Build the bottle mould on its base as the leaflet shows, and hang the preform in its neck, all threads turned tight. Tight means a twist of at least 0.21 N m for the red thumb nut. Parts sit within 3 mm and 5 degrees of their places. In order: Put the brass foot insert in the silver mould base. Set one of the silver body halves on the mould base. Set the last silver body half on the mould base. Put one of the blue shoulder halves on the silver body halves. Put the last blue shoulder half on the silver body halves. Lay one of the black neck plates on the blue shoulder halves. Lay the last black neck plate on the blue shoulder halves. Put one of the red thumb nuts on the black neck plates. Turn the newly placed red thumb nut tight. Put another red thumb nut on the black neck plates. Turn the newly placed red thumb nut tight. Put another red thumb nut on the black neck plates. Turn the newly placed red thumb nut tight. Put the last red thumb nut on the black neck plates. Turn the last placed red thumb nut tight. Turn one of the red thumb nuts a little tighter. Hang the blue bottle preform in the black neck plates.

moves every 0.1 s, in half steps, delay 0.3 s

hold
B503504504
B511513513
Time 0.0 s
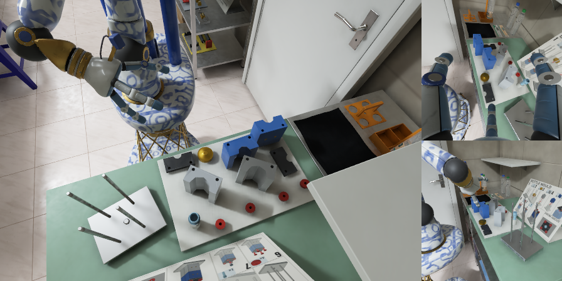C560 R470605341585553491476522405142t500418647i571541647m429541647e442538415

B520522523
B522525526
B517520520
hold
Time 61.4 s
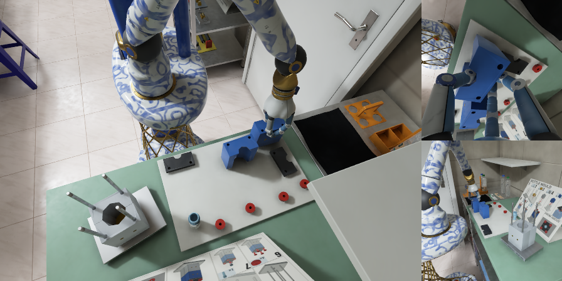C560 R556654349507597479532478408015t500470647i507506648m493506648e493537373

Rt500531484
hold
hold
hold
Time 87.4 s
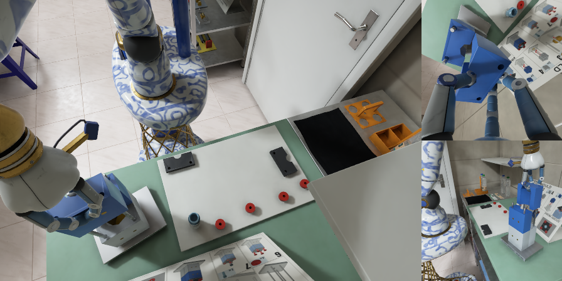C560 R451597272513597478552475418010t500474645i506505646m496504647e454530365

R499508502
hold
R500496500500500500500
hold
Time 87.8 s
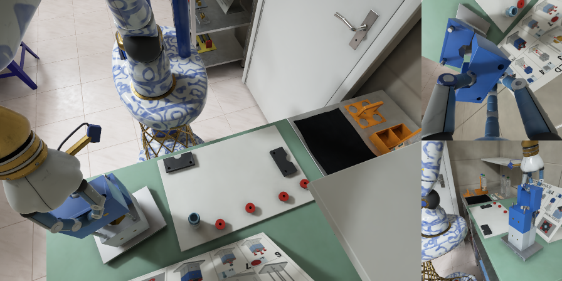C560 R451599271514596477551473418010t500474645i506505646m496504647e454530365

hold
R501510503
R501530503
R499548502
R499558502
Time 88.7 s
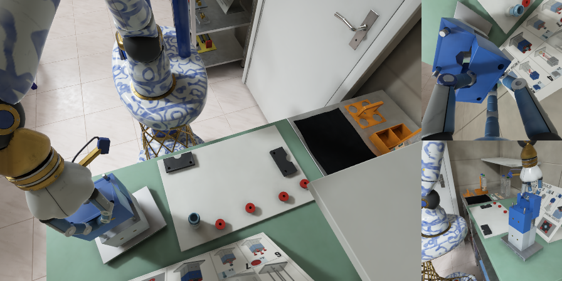C560 R451611271514596477551473419010t500474645i506504646m496504647e454531363

R501518503
R499512502
R499504502
hold
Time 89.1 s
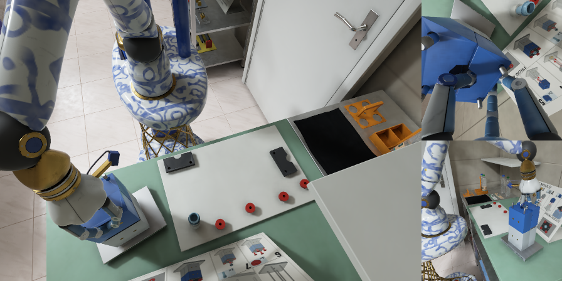C560 R451622271514596477551473419010t500474645i506504646m496504647e455532360

hold
R499504502t500526487i471482472m532479468
R499502502498500499500t500510495i492494490m509492488
R499500502t500491501i520510500m479510499
Rt500483502i530516501m472513500
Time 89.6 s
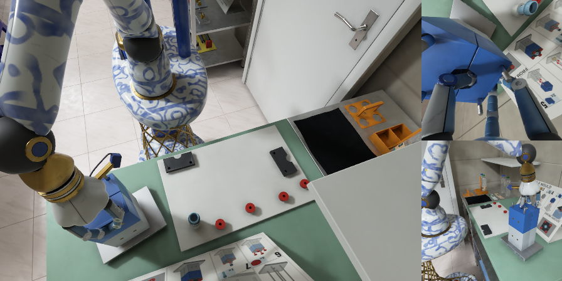C560 R451623271514596477551473419010t500474645i506505646m496505647e455532359

Rt500482502i532516502m463517500
Rt500482501i521511501m475513500
R498502505502500501500t500484500i508504500m489506500
R497500507504500502500t500484500m499501500
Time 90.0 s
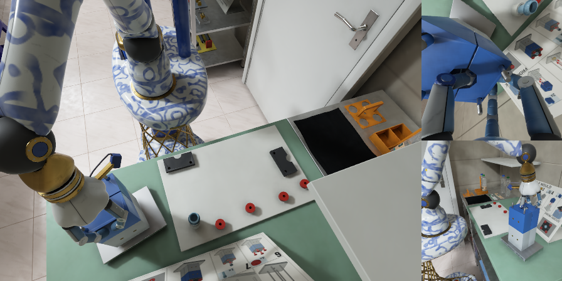C560 R452623271514596477552473419031t500470646i518511645m484510646e455532359

R498498505507500503500t500486500
R499496506509502504500t500488500
R500492504510502507500t500490500
R501486503512500507500
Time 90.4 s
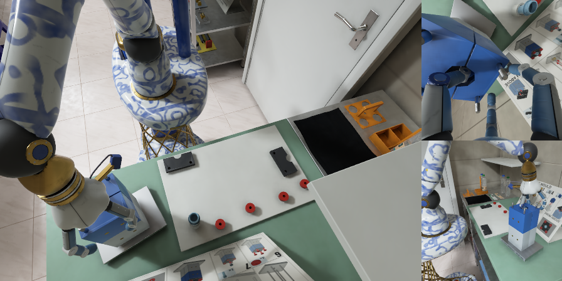C560 R452623270513597479552475418070t500459646i537522647m462522646e456533358

R500482500508500506500t500496500
R498478499t500503500
R499476502t500508500
R500478500t500509500
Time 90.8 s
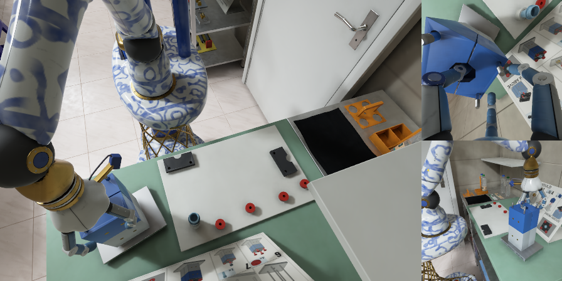C560 R452621271508599487553485417075t500449646i537522647m463521646e457535355

hold
R500496500
hold
hold
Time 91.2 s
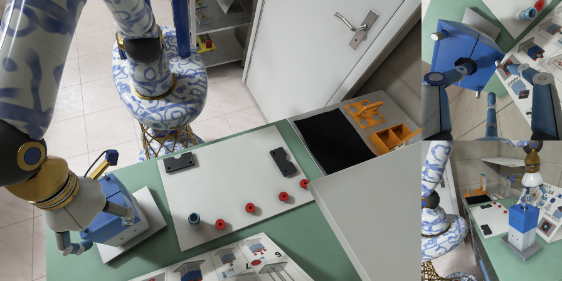C560 R452616271507599488553486416072t500454646i537522647m463521646e458534356

hold
hold
R501502498
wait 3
R499480502t500497500i503501500m497502500
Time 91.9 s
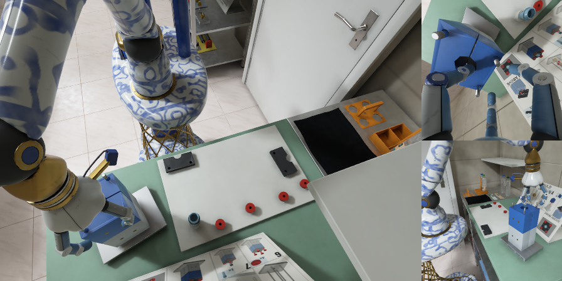C560 R452616271507599488553486416070t500457646i537522647m463521646e458534356

R500458509497500501500t500493500i506503500m494504500
R506442536490504502500
R515438566486506503500i504503500
R525466596484506502500
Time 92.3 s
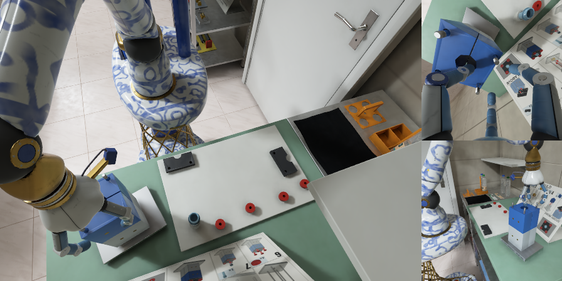C560 R452613271507599488553486416072t500456646i538522647m462522646e458534356

R530502611484508502500
R533534613487510499500
R536554607492510499500
R539568596496508498500
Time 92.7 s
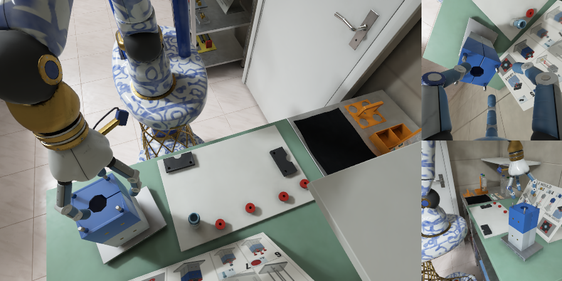C560 R456605287504597476550477416083t500450646i543525647m457525646e456526376

R539578585499508497500
R541590575506508496500
R542598564511508496500
R544606550516510498500
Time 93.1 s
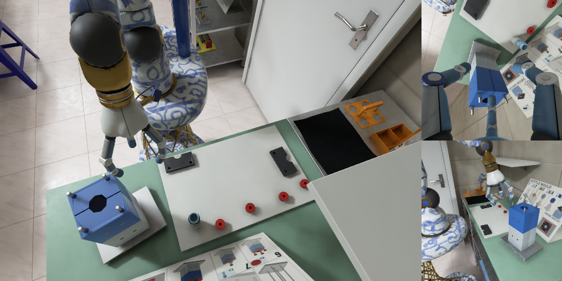C560 R464617309503595469544471415084t500450646i543525647m457525646e450524399

R542610538521510498500
R539608526524508500500
R534602517526506500500
R524580506522502499500
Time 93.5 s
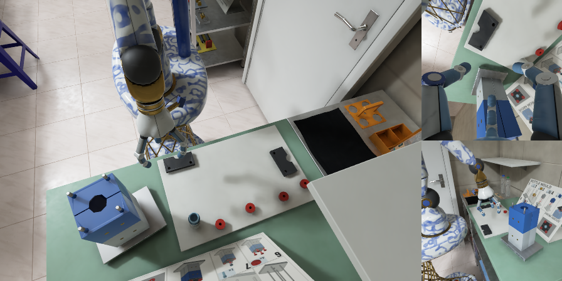C560 R473639322502597477537478410084t500450646i543525647m457525646e453524396

R513554501515500500500
R504526502507500499500
R502506501
hold
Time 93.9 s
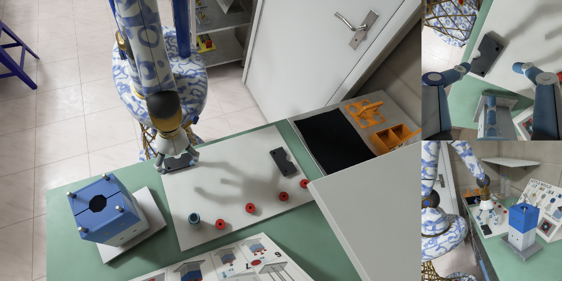C560 R479659325501600494533494406084t500450646i543525647m457525646e463528373

hold
R503514497502502501500
R506528496505502502500
R509538495507500503500
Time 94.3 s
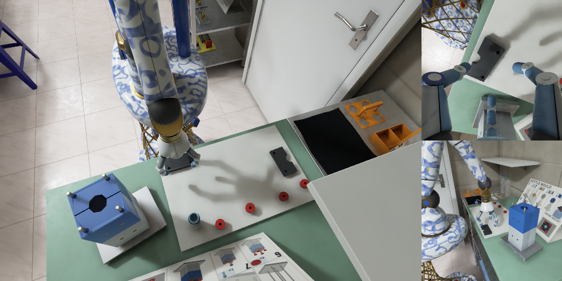C560 R479661325502600496533495406084t500450646i543525647m457525646e464529368

R508540497505500502500t500503500i498498500m502498500
R503536499t500505500i496497500m504497500
R500530500t500505500
R500516500t500505500i496498500m504498500
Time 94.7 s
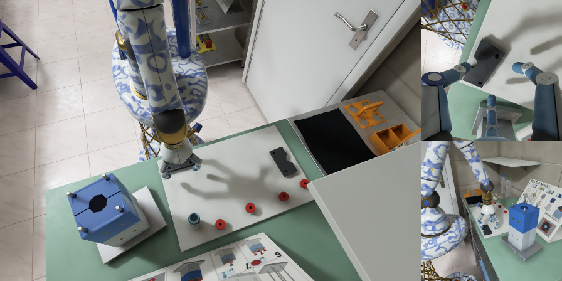C560 R481667325500600500533500406084t500450646i543525647m457525646e467532362

Rt500505500i496498500m504498500
Rt500500501i495498500m504498500
R500500500t500499500i496498500m504498500
Ri496497500m504498500
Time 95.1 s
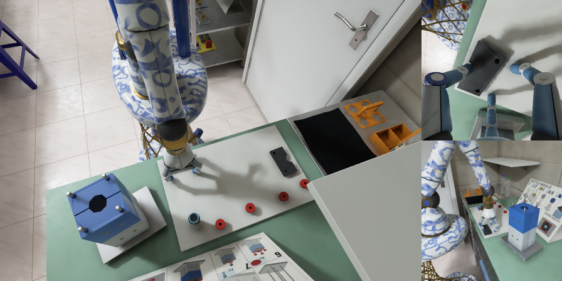C560 R481672324500600500533500405074t500455646i539523647m461522646e470536356

Ri496497500m504498501
Ri495497500m504498500
Ri495498500m504498500
Ri495498500m505497500
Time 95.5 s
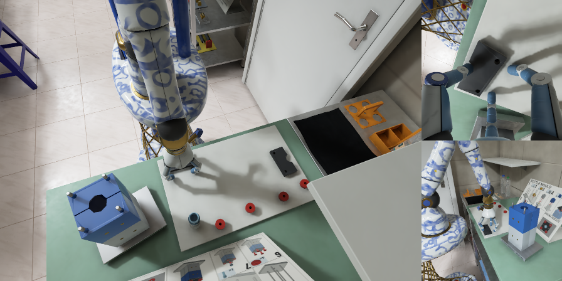C560 R481672324500600500533500405068t500455647i535520647m465520646e470536356

Ri495497500
Ri495497500m504497500
Ri495497500m505497500
Ri495497500m505497500
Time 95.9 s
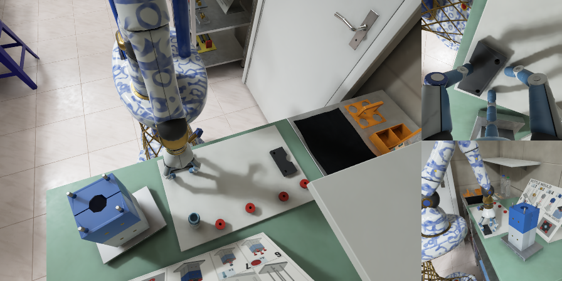C560 R481672324500600500533500405060t500455647i529517647m470517647e470536356

Ri495497500m505498500
Ri495497500m505498500
Ri495497500m505497500
Ri495497500m504497500
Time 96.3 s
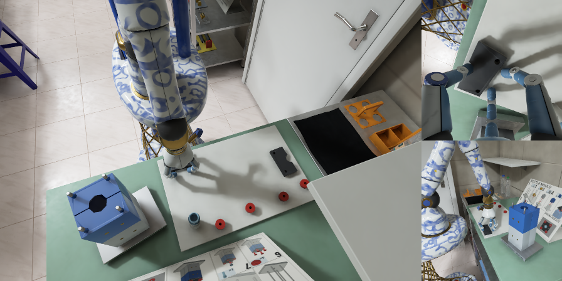C560 R481672324500600500533500405051t500455647i523514647m475514647e470536356

Ri495497500m505497500
Ri495497500m505497500
Ri495497500m505497500
Ri495497500m505497500
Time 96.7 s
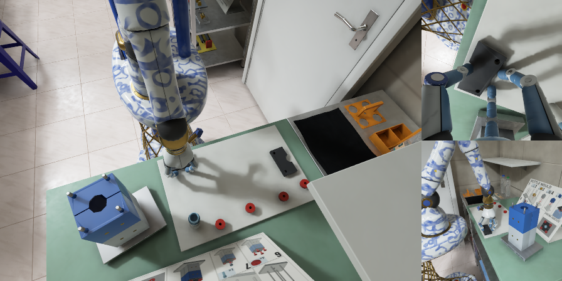C560 R481672324500600500533500405043t500455647i518510647m480511647e470536356

Ri495497500m505497500
Ri495497500m505497500
Ri495497499m505497499
Ri494497499m505497499
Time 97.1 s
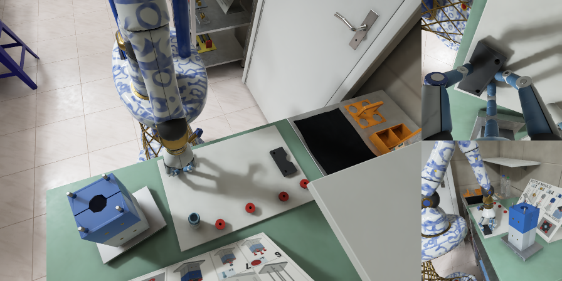C560 R481672324500600500533500405034t500455646i512507647m486508647e470536356

Ri494496499m501499499
Ri497497499m501499500
Rt500513497i487491490m514492491
Rt500526493i474484477m527484479
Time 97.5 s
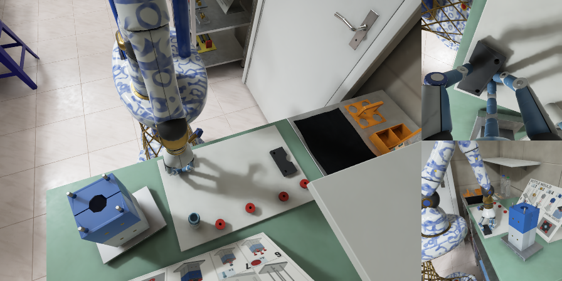C560 R481672324500600500533500405028t500455646i508506647m491506647e470536356

Rt500535488i467480465m534480467
Ri468480467m532481469
Rt500534488i467480467m532481469
hold
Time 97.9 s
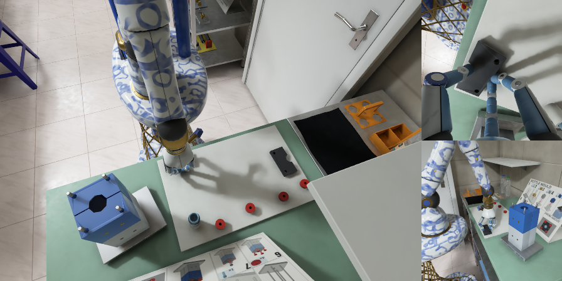C560 R481672324500600500533500405021t500457646i505504645m494504645e470536356

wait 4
R500496500
hold
hold
R499476502
R498448499500504500500
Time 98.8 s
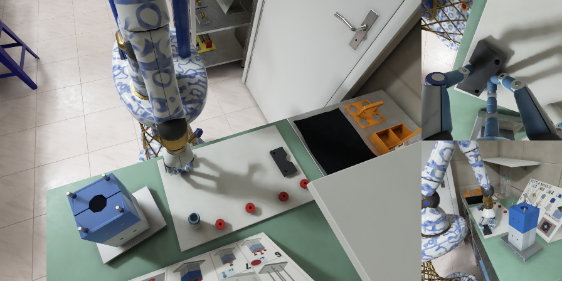C560 R481672324500600500533500405020t500458646i504504645m494504645e470536356

R488416493490520498500
R478390486482540496500
R466378478477566492500
R455382469477584488500
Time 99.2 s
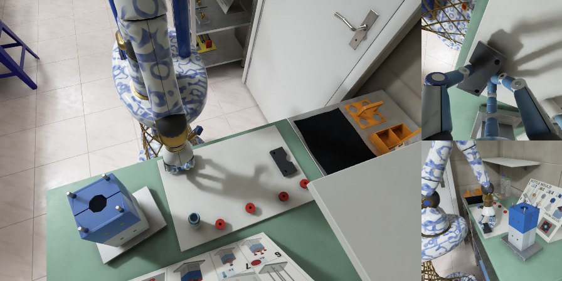C560 R481667324500600499532499405020t500458646i504504645m494504645e468533361

R448390464479594482500
R447398461483598479500
R447406461489600475500
R446410459494602473500
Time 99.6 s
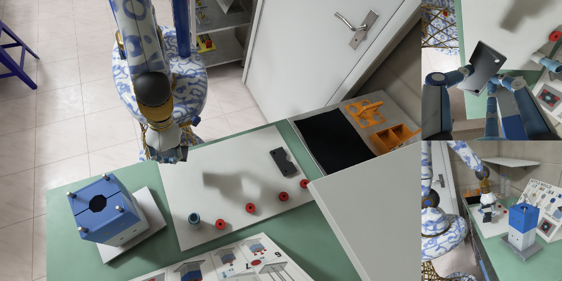C560 R474643319502598483486483402020t500458646i504504645m494504645e457525386

R444418458499600473500
R446426459503598473500
R446432459508598473500
R446438459511598474500
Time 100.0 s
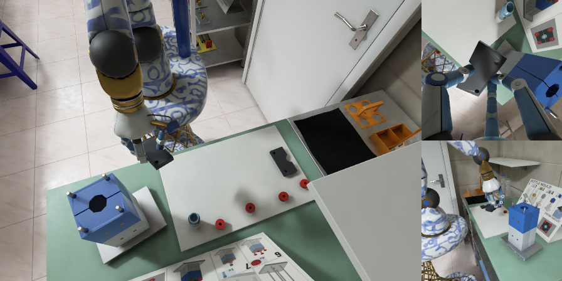C560 R462622311503596472421485440020t500458646i504504645m494504645e450524399

R446446459516600479500
R448456460519600482500
R450474459523596486500
R455494463526586490500
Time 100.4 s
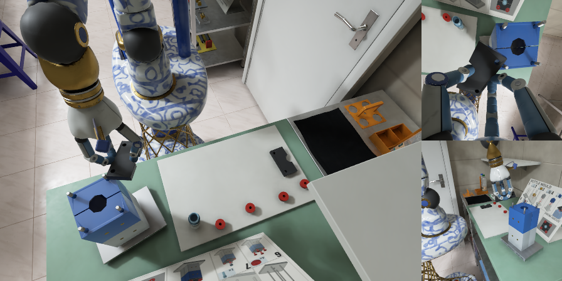C560 R451608302502597476401505510020t500458646i504504645m494504645e451524395

R468518473521560496500
R482532486515534500500
R493524497
hold
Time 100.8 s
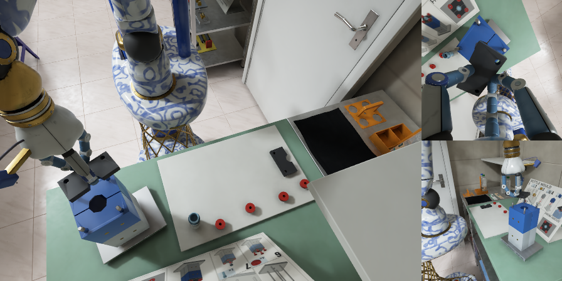C560 R440602294501600493432506573020t500458646i504504645m494504645e453526377

hold
hold
R503504499500498500500
R503512497502496501500
